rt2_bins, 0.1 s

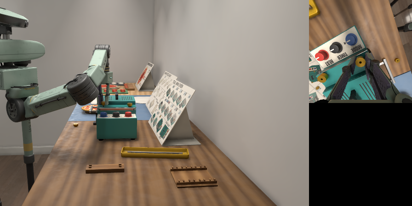R 474 273 180, 0 0 -100, -100 2 0, 24. Base. Camera 1199 -1028 473, -32 93 -20, 94 33 2

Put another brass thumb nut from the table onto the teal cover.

0 128 128 128 128 128 128 213 128 128 128
